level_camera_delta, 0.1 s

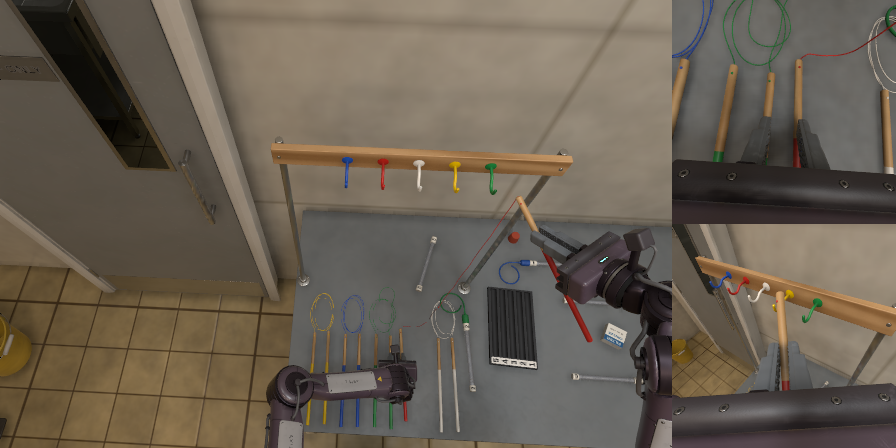R 338 694 330, -49 44 75, 84 1 55, 9. L 192 1506 296, 11 81 57, 99 -10 -4, 28. Base. Camera 1533, 0 89 45, 100 0 0

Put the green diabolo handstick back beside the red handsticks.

R499500500500500500492 L503501500500500500500 B500500500
